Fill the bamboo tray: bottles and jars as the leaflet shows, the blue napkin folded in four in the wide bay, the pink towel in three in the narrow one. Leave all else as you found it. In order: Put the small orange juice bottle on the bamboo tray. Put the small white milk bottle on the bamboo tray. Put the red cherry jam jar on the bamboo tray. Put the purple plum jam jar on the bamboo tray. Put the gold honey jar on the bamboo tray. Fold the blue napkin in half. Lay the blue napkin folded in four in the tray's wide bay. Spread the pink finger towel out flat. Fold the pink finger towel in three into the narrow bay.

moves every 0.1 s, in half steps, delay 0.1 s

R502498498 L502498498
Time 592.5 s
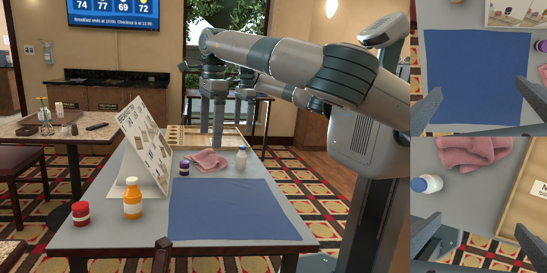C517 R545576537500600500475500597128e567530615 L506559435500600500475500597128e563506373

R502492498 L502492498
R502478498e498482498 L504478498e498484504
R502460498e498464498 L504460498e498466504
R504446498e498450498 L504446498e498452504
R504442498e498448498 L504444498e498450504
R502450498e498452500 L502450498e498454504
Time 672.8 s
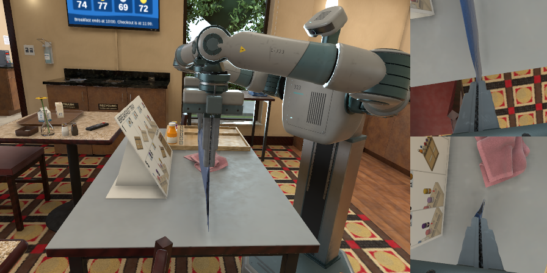C517 R500562473500600500600500507002e480505555 L505562395500600500600500507002e590506387

R504500500 L502498500
L502498498
hold
R502498500
hold
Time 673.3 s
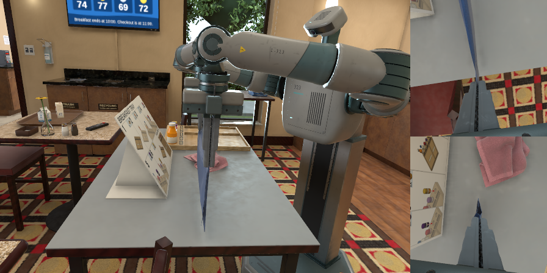C517 R500563473500600500600500507002e480505555 L505562394500600500600500507002e590506387

hold
hold
hold
hold
hold
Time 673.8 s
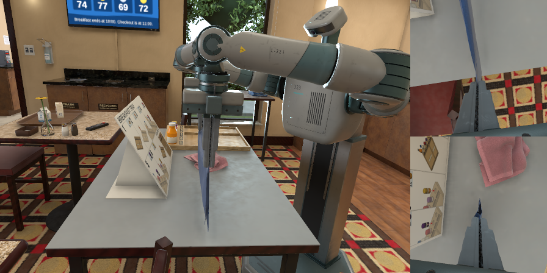C517 R500562473500600500600500507002e480505554 L505562394500600500600500507002e590506387

hold
hold
hold
hold
R512504503 L514504503
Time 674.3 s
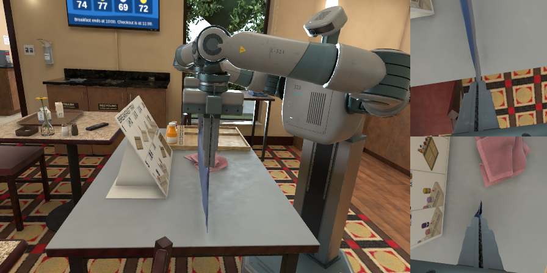C517 R500562473500600500600500507002e480505554 L505562394500600500600500507002e590506387

R524510504 L526512504
R546524503 L548524506
R566534505 L566534505e555516462
R580542506 L580542506
R586546506 L586546506
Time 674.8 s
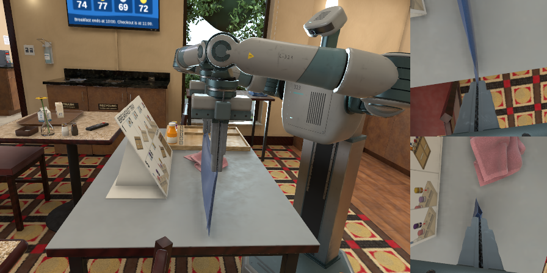C517 R504565473500600500600500507002e480507553 L510565395500600500600501507002e596508383

R586550506 L586550506
R584554508 L584552506
R582558508e505524462 L582556506
R582558508 L582558508
R580558508 L580560508e560530474
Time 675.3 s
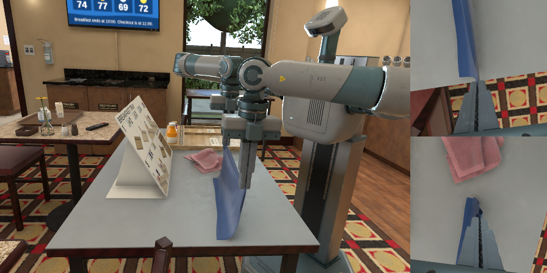C517 R524577474500600500600500507002e480511547 L529577396499600500600501507002e612514373

R580560508 L580560508e562528477
R578564508 L578562506e558530480
R574562508 L574562508e557530482
R568560507 L566560507e549534486
R558554506 L558554506e543528489
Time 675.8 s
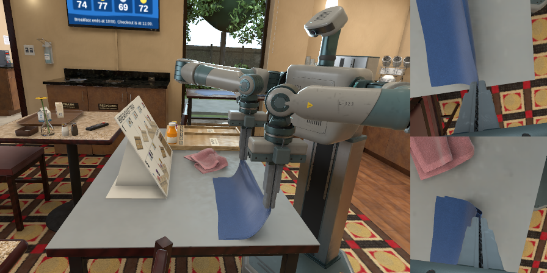C517 R541591475500600500600500507002e483518536 L546591397499600500600501507002e626520368

R552552506 L550550506
R548550506 L548550506
R544550505 L544548505
R542550505 L542548505
R534544505 L536542505
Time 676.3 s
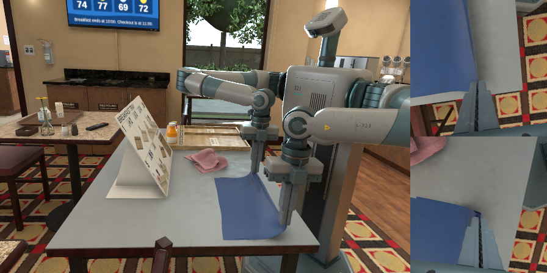C517 R552603476500600500600500507002e486526527 L557603398500600500600500507002e636526366

R528532504498500500532 L528532504500500500532
R516518503 L516518503
hold
R502500502500500500500
R500496502 L500496504
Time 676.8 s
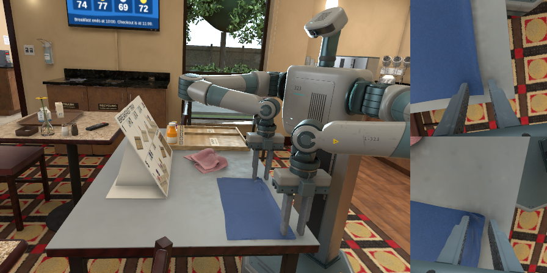C517 R557610476500600500600500507034e487532523 L563610398500600500600500507034e640529365

R500486502 L502486502
R498472502500498500525 L502470504500498500526
R488450497500492500500 L508448507500492500500
R475436492500484500540e493448517 L513434513500484500540
R453442482500472500540 L523442520500472500540
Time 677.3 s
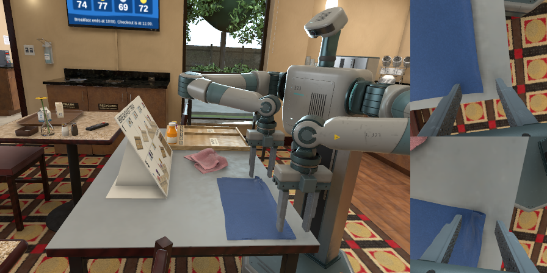C517 R557606476500600500600500508059e487529523 L563606398500600500600500508060e641528365

R440458477500464500540 L528456526500462500537
R432474473500458500528 L532474532500458498500
R432476467500456500500 L528476534500456498500
R435476463498454500500 L525476536500456498500
R439476461498454500500 L523476540500454500500
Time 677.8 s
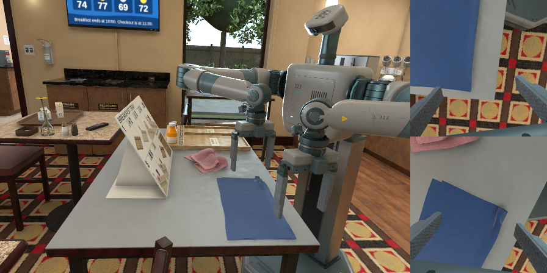C517 R544597471500600500594500534127e484522530 L568597403500600500594500534127e644523365

R443478462498454502500 L519476544500454500500
R447478460500456502500 L515478545500454500500
R451478456500456502500 L511478545500456500500
R455476455500454500500 L507478547500456500500
R459476455498454500500 L503476546502456500500e469482508
